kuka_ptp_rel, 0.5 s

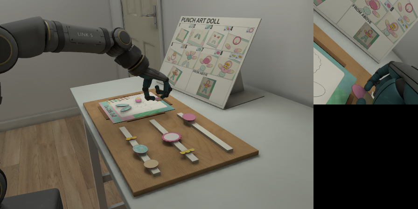R joints -50 17 -15 87 -22 47 44, 492 276 836, 0 0 -100, 100 6 0, 8, tips 15 24 90, 15 53 91, 5 37 55. Torso joints 298. Camera 334 -497 1129, 18 91 -36, 97 -22 -7

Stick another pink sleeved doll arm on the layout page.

PTP_REL {A1 5.42, A2 1.46, A3 8.94, A4 1.11, A5 11.35, A6 -7.75, A7 -24.82}
GRIP(0.0)
